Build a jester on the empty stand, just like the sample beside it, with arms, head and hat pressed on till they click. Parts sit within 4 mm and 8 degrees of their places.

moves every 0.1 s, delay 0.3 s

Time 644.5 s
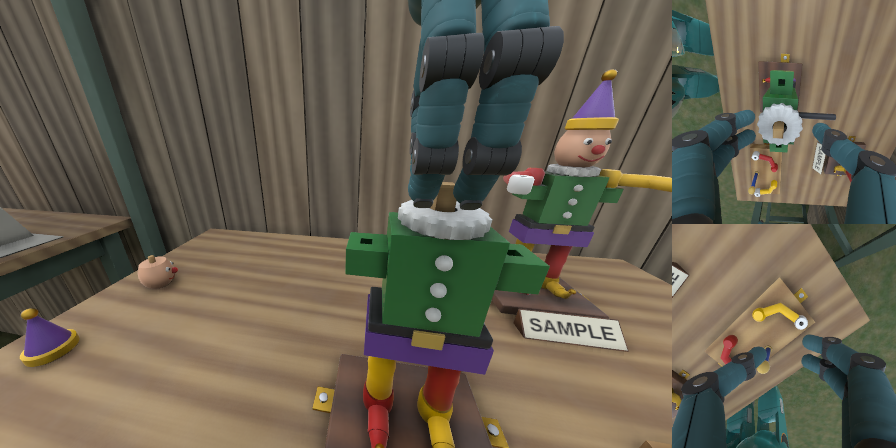C523 R617531255500600500573500432036t500474645i512527646m488526646e628455183 L516508289501600497516502599060t500539646i512462647m488462647e446443311 E525522

R498510507500460500500 L452507523501500501500
R498511508500459500500 L452508523
R498511508500459499500 L452508523
R498511508500459499500 L451507523501500501500
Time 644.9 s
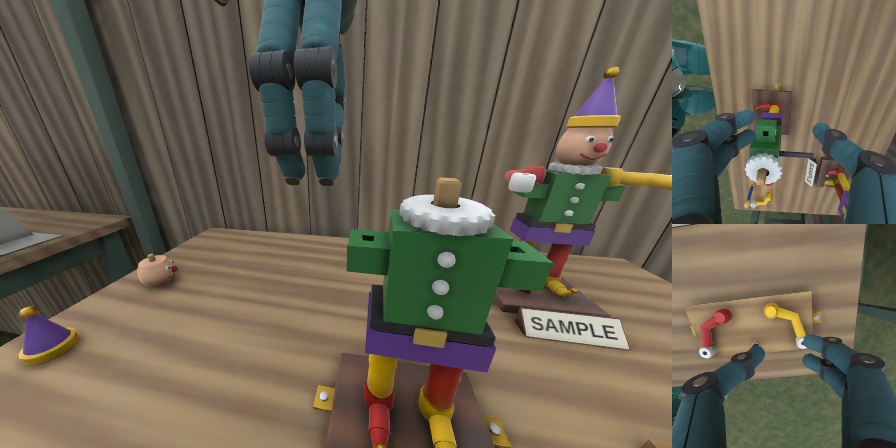C523 R616535258500600500599500485040t500471646i512528647m488527647e629456187 L496509298501600497516503599060t500539646i512462647m488462647e424443309 E525522

R498511508501459500500 L451507523
R498511508500459500500e500504510 L452507523
R498512508500460500500e500504511 L452508523
R498514507500461500500e500506510 L451508523501500500500
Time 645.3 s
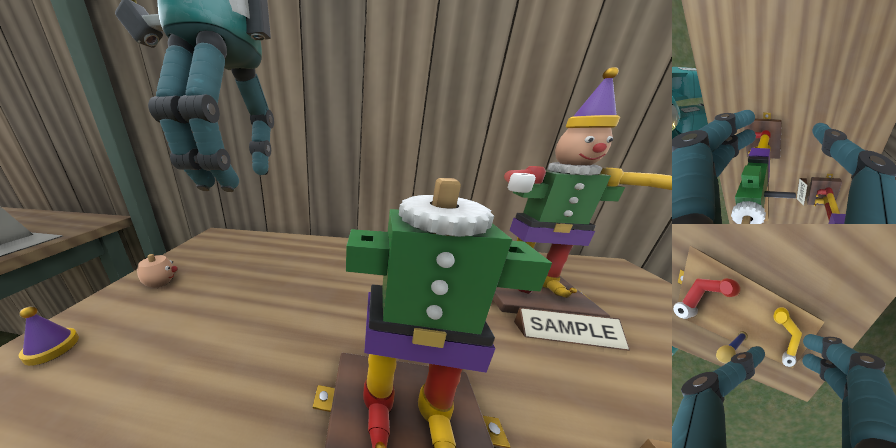C523 R615540262500600500590500545040t500471646i512528647m488528647e629459192 L475512308500600498516502599060t500539646i512462647m488462647e403447302 E525522

R498521504500470500500 L451508523
R499522504501481500500 L454506522
R500517501500491500500 L459507520501500501500
L466506517
